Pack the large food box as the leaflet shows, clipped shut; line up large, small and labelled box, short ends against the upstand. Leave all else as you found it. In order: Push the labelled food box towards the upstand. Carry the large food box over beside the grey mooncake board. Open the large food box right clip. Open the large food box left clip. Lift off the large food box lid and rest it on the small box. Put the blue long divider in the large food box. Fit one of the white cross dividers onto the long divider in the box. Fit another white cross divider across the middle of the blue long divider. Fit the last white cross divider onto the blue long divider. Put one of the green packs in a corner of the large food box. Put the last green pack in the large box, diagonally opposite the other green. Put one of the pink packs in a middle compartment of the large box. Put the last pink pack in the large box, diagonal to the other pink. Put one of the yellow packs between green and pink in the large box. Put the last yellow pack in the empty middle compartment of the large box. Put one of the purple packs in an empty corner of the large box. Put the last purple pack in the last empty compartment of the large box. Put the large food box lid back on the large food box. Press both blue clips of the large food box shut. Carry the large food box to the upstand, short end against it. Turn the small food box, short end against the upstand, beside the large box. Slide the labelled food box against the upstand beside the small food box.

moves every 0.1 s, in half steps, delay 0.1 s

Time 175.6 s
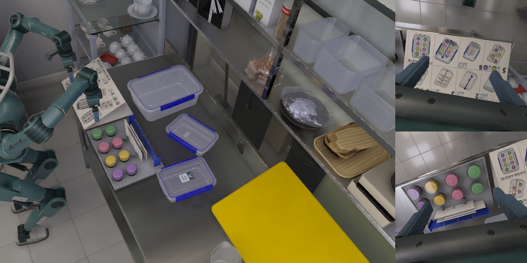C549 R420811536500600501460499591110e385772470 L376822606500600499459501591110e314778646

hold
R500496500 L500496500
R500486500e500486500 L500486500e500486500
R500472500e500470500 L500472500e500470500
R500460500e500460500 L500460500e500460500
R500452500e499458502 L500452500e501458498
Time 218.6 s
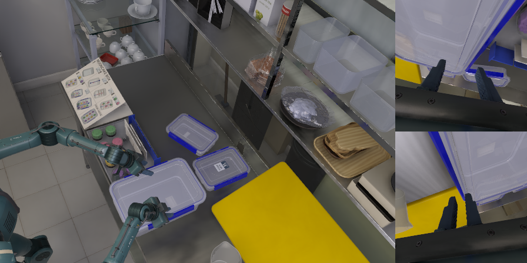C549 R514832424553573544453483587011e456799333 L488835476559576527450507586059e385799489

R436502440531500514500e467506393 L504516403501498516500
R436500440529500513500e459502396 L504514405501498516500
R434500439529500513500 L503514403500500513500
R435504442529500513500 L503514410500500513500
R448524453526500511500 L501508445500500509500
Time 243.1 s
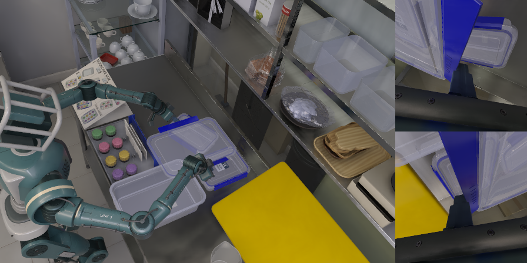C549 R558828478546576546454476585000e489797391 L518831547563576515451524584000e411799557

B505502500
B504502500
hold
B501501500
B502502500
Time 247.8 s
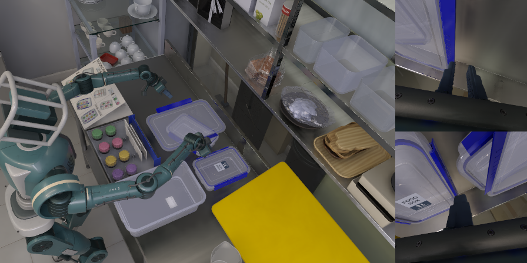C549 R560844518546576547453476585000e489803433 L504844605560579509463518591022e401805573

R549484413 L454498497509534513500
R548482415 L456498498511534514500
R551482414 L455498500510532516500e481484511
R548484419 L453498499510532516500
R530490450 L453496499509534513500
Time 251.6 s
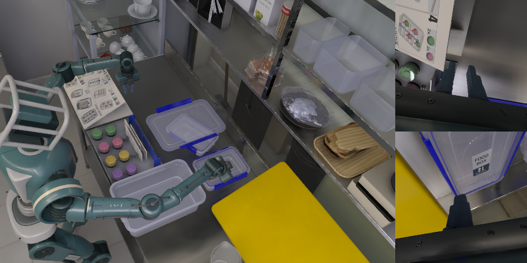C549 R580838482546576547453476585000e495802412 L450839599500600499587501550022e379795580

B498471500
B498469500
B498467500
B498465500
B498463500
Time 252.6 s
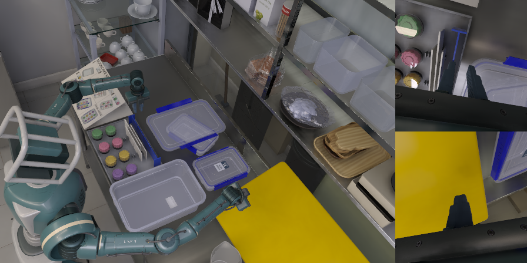C549 R597838449546576547453476585000e511802379 L467839565500600499587501550022e395795547

B498467500
B498469500
B498472500
B498475500
B499479500
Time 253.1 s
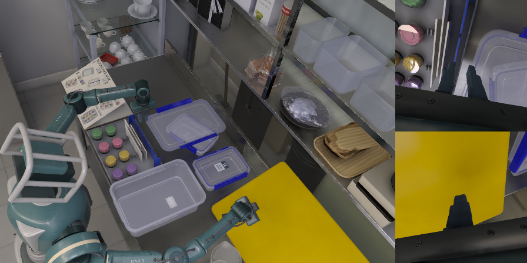C549 R604838433546576547453476585000e519802364 L474839550500600499587501550022e403795531

B499483500
B499488500
B500492500
hold
hold
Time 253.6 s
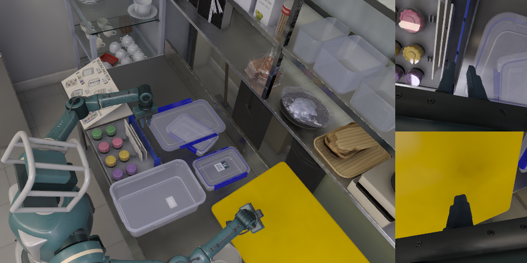C549 R607838427546575547453476585000e522802356 L478839543500600499587501550022e406795524

hold
hold
hold
L500524500
L500548500
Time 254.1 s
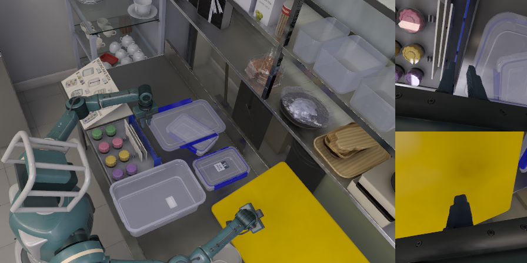C549 R607838427546576547453476585000e523802356 L478839544500600499587500550022e406795524

L500558500
L501554498
L499534497
hold
hold
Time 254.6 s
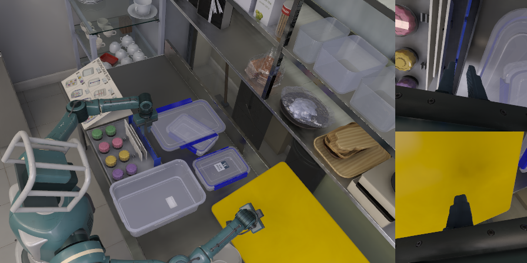C549 R607838427546576547453476585000e523802356 L477852543500600499587501550022e406800523

hold
hold
hold
L499498502
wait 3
L493518496
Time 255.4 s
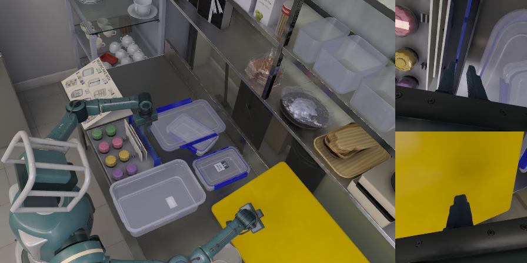C549 R607838427546576547453476585000e523802356 L477851543500600499587501550022e405800524

L486536493
L488544496
L496544498
L500546500
L501544498
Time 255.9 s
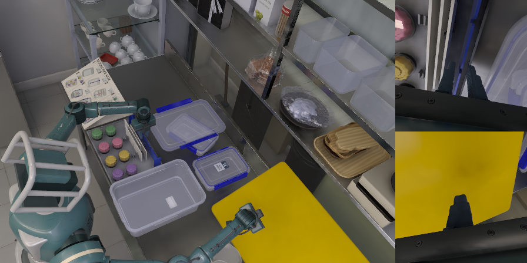C549 R607838427546576547453476585000e523802356 L475861542500600499587501550022e403804524

L500526500
L500508500
hold
L501500498500500500478
L500500500
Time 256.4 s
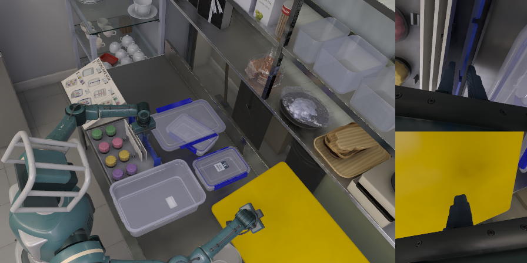C549 R607838427546576547453476585000e523802356 L475866542500600499587501550022e403806523

hold
hold
hold
hold
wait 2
L500456500
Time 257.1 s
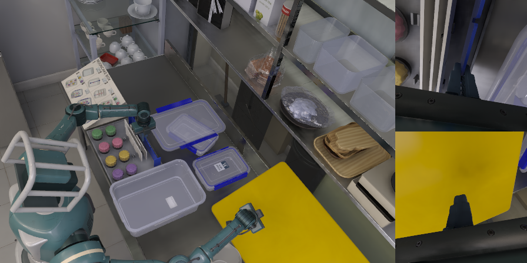C549 R607838427546576547453476585000e523802356 L475866542500600499587501550004e403806523

L500412500e497462505
L500390500e502456505
L500394500e504462502
L504398488500494500500e511464501
L508406471500484500500e513464500
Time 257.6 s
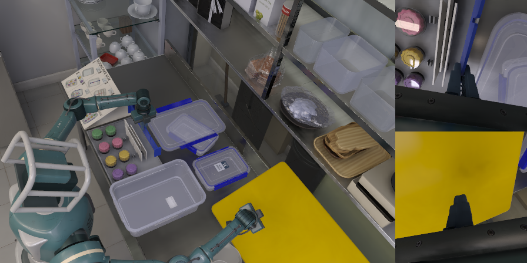C549 R607838427546576547453476585000e523802356 L476842542500600499586500550004e403798524

L514432451499474502500
L519462436499468502500
L521484428498464499500
L521494428498464499500
L521500428497464501500
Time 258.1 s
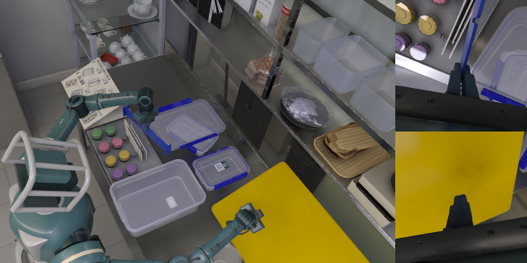C549 R607838427546576547453476585000e523802356 L480829527500600500569500572004e407793523

L521500428499462502500
L521498428500462500500
L521498428498464499500e526496493
L519498427498464499500e528494490
L519498427498464499500e533496488
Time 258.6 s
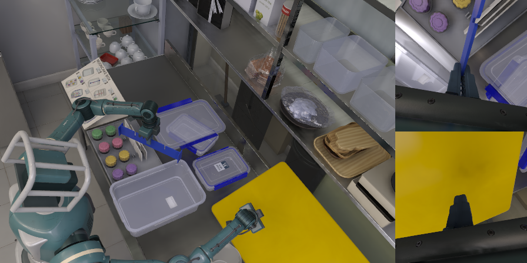C549 R607838427546576547453476585000e523802356 L486829507500600500540500591004e414793521

L521498428497462501500e534496486
L521498428497462501500e538480483
L521498428500464500500e539478482
L521498428500464500500e540488480
L521498428497462501500
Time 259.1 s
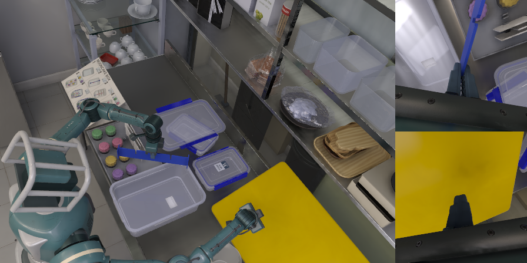C549 R607838427546576547453476585000e523802356 L491829487500600500507500600004e424790517

L521498428497462501500
L519498427500464500500
L519498429500464500500
L520498430498462499500
L520502430498464499500
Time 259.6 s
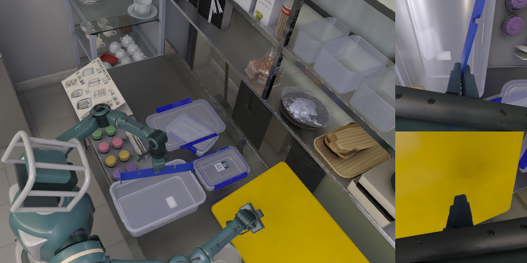C549 R607838427546576547453476585000e523802356 L497828468500600500471500596004e436789510

L518522439500470500500e536504469
L514540451499476502500e525508477
L507530472498486499500e513510488
L502510492
L500500500500500500500
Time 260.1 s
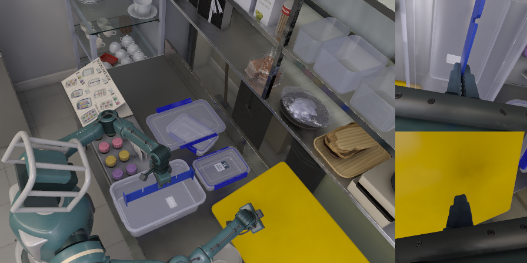C549 R608838427546576547453476585000e523802356 L501834455500600499451501587004e444790503

hold
hold
L496536498
L493570496
L495582497
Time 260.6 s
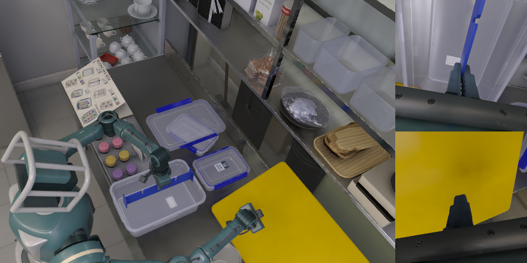C549 R607838427546575547453476585000e523802356 L500839455499600500451500587004e444792503

L498574499501498498500
L498574499
L500570500500500500500
L500560500e499522497
L500548500
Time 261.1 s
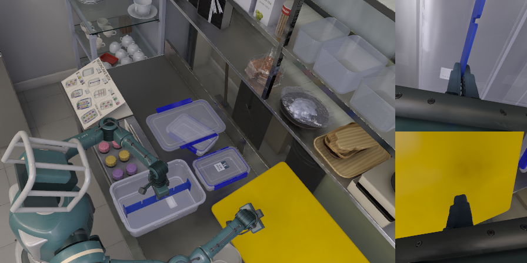C549 R607838427546576547453476585000e523802356 L499860455500600500451500587004e443803503

L500534500
L500528500
L500514500
hold
hold
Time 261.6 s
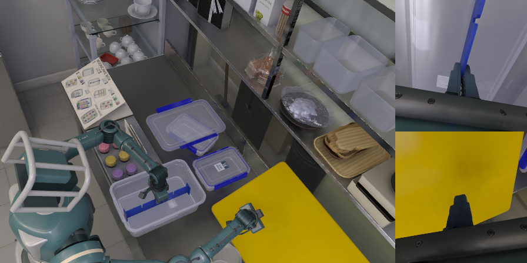C549 R607838427546576547453476585000e523802356 L499867455500600500451500587004e442807503

L500502500
L500502500500500500514
hold
hold
hold
hold
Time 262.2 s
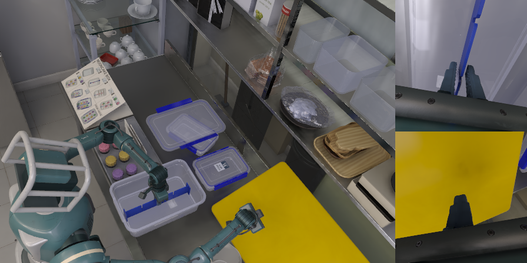C549 R607838427546576547453476585000e523802356 L499867455500600500451500587018e442807503

hold
L500454500
L500408500
L499388502
L496398507500504500504
L486416531500514500500
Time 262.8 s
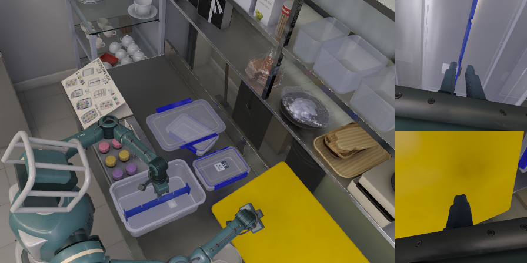C549 R607838427546576547453476585000e523802356 L499849455500600500451500587019e443800504

L474436556500522500500e465464534
L466466575500530500500e447480542
L464494583502534501500e440496543
L463506586502536501500e435504543
L463506586502536501500e433504538
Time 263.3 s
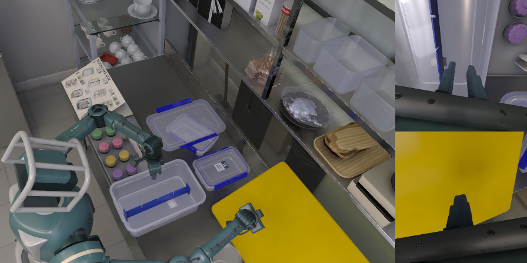C549 R607838427546576547453476585000e523802356 L492838473500600500475500597022e432793513

L463506586500536500500e434502533
L463508586500536500500
L463508586502536501500
L461508586502536501500
L462506584502536501500
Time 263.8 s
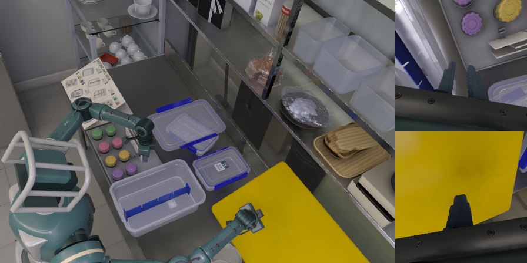C549 R607838427546576547453476585000e523802356 L481840496500600500509500600022e413794522

L463506586502536501500
L463506586502536501500
L463508586503536499500
L463508586503536499500
L463506586502536501500e458496503
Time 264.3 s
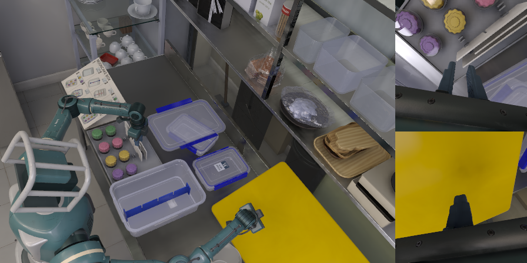C549 R607838427546576547453476585000e523802356 L471842520500600500541500591022e398796525

L463506586502536501500e465492502
L462506584500536500500
L462506584500536500500
L463506586502536501500
L463508586502536501500
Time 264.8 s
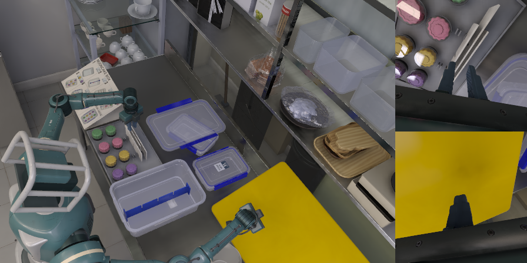C549 R607838427546576547453476585000e523802356 L460843543500600499569501572022e388795526

L463512585502536501500
L468530571503530499500
L474546554503524499500
L487534529
L497512510500504500500
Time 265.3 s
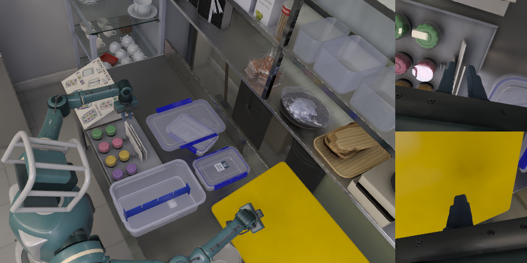C549 R607838427546576547453476585000e523802356 L452851562500600500586500551022e386797525

hold
hold
hold
hold
L496528503502498501500
L495556506
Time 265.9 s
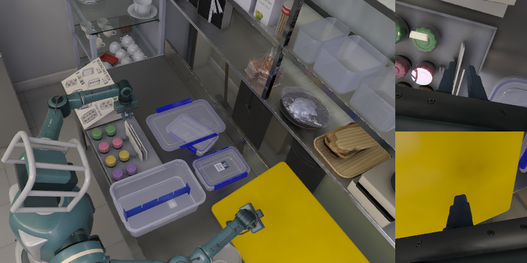C549 R607838427546576547453476585000e523802356 L452852562500600500586500550022e386797525

L495566506e501514498
L499556502e503508499
L500532500
hold
hold
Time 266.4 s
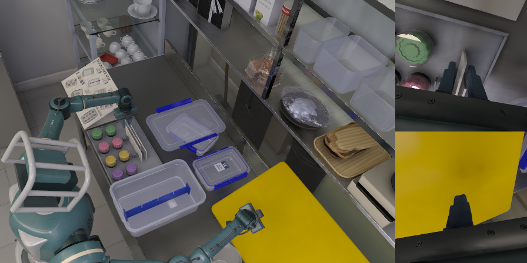C549 R607838427546576547453476585000e523802356 L451865563500600500586500551022e387800525

L500500500500500500478
hold
hold
hold
hold
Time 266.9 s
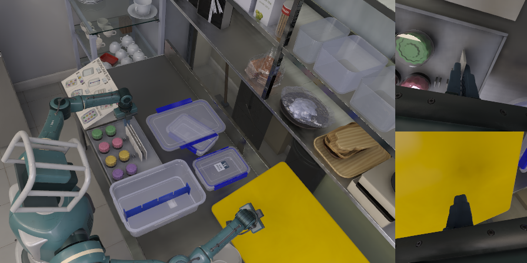C549 R607838427546576547453476585000e523802356 L451865563500600500586500551004e387800525

hold
L501456498
L501412498
L498388499
L499390497
L510396485
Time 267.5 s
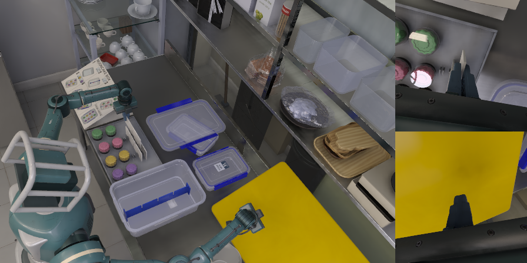C549 R607838427546576547453476585000e523802356 L451849563500600501586500551003e386796525

L523406469500500500500
L541434442
L554468420e525488499
L562490410e532488498
L563498407
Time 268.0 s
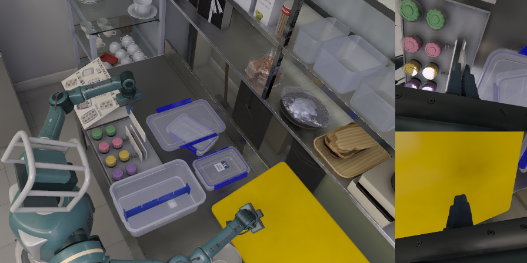C549 R607838427546576547453476585000e523801356 L459829551500600501586500551003e391791526

L563500407498502499500
L565500408
L563500408
L563500407
L563500407
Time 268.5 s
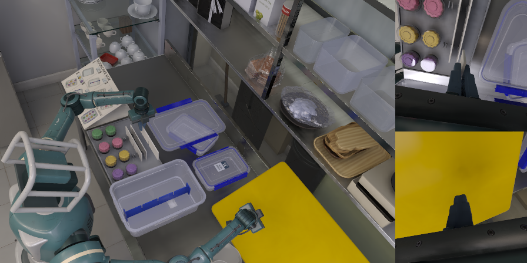C549 R607838427546576547453476585000e523802356 L476828526500600501586500550003e404790524

L563500407e569492479
L563500407498502499500e569488475
L564500409
L564502409
L562506410
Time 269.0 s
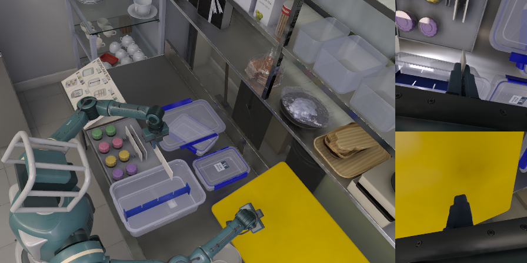C549 R607838427546576547453476585000e523802356 L494828501500600501587500549003e423789518

L556524416
L547550430
L530580459
L513594484498502499500e505540496
L501564498
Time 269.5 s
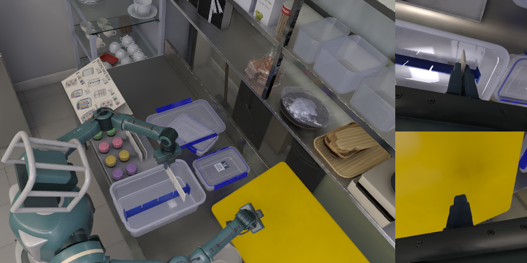C549 R608838427546576547453476585000e523802356 L507839481500600501587500549003e439794508

L499522502
L500500500
hold
L500500500
L500506500500498500500
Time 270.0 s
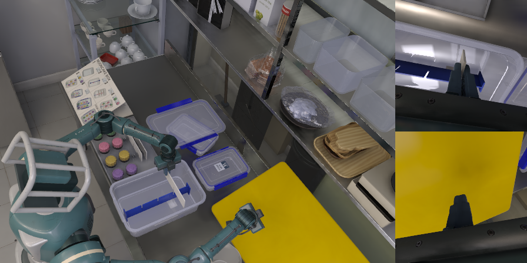C549 R607838427546576547453476585000e523802356 L508847481500600500587500549003e438797508

L498512499
L498520499500498500500
L500526500
L500530500
L500530500
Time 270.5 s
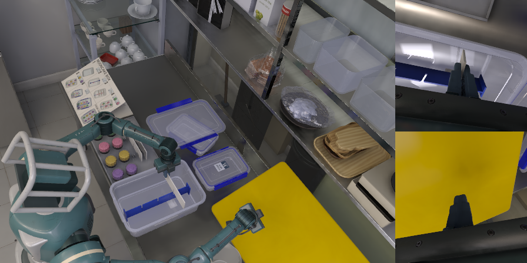C549 R607838427546576547453476585000e523802356 L507852481500600501587500550003e438799508

L500532500
L500530500
L500530500498500499500
L500532500
L500532500
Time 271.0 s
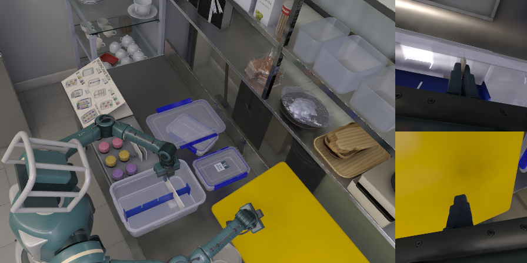C549 R607838427546576547453476585000e523802356 L507861481500600500587500550003e438803508

L501530498
L500518500
hold
hold
L500502500500500500515
hold
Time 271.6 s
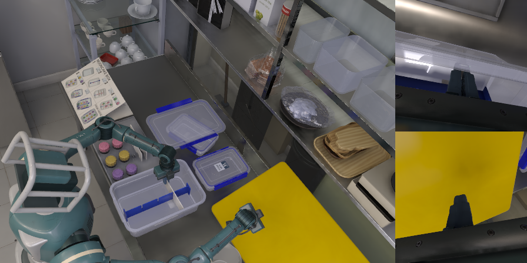C549 R607838427546576547453476585000e523802356 L507866480500600500587500550003e438806507

hold
hold
hold
hold
hold
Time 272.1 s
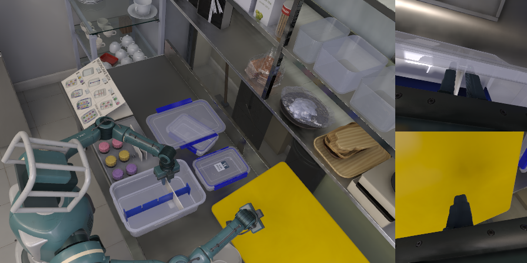C549 R607838427546576547453476585000e523802356 L507866480500600500587500550018e438806507

L500454500
L499406502e501448507
L499386502
L494396508
L478422534
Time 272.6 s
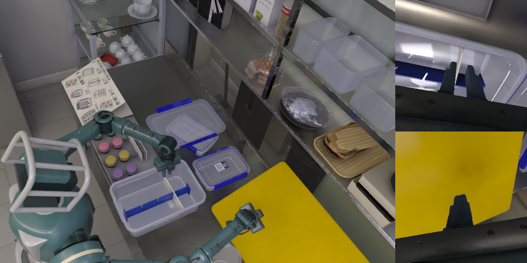C549 R607838427546575547453476585000e523802356 L507847481501600500587499550018e438798508

L459450562
L447484583
L441510589
L441522589e427506537
L441522589
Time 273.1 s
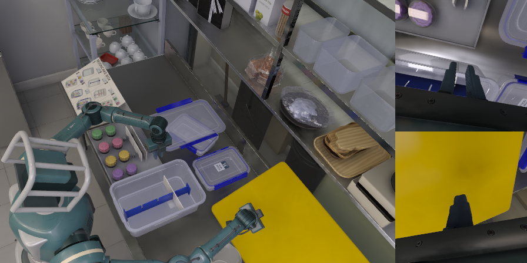C549 R607838427546576547453476585000e523802356 L495840500500600500587500550018e425794517

L440520591502500501500
L440522591
L441522589
L441522589
L442522592502498501500e444498509
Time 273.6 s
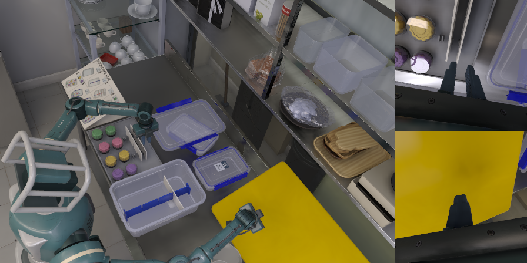C549 R607838427546576547453476585000e523802356 L478846524500600500587500550018e405797524

L440522591
L440522591
L444520584
L467512551
L489504517
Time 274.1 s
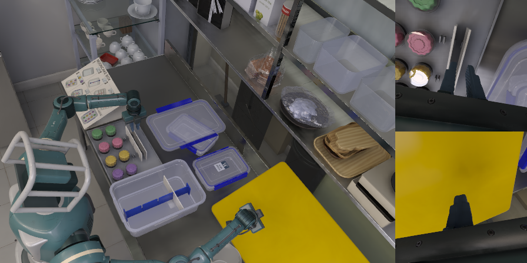C549 R607838427546576547453476585000e523802356 L463851547500600500586500551018e392797525

L500500500
hold
L501502498
L509514491
L515526483
L512538486
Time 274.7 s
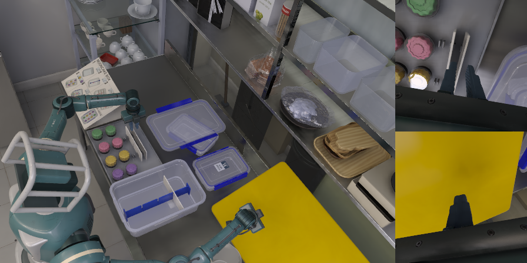C549 R607838427546576547453476585000e523802356 L463853547500600500586500551018e392798525

L503542495
L500546500
L500542500
L500528500
hold
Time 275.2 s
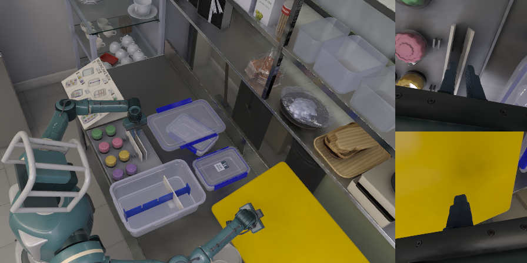C549 R607838427546576547453476585000e523802356 L464864546500600500586500551018e393802525

hold
L500498500500500500482
hold
L500500500
hold
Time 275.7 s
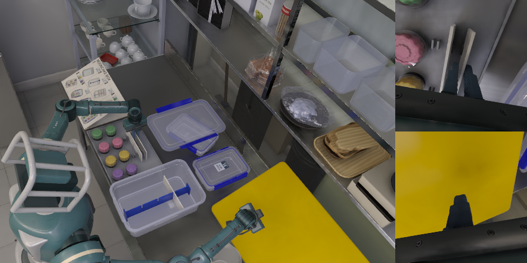C549 R607838427546576547453476585000e523802356 L464865546500600500586500551007e393802525

hold
hold
L500456500
L500414500e496468503
L500394500e501462503
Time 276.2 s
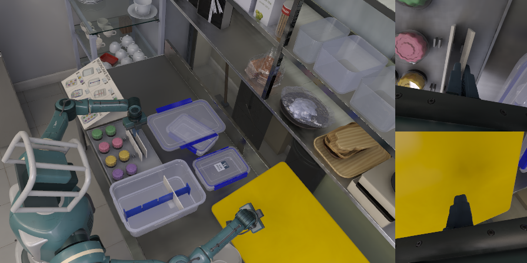C549 R608838427546576547453476585000e523802356 L464859546500600500586500551003e393801525

L502396496e504464502
L504400488
L509406473
L518430446
L528460422
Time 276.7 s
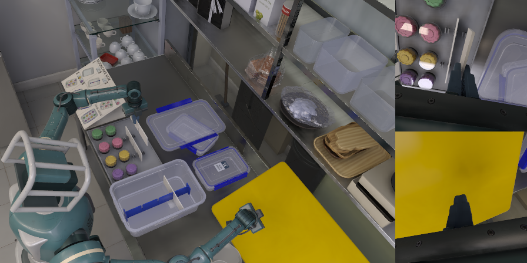C549 R607838427546576547453476585000e523802356 L466832541500600501586500551003e394792525

L535484410
L538494405e531494496
L537500402e534494495
L537500402498502499500e539496493
L537500402
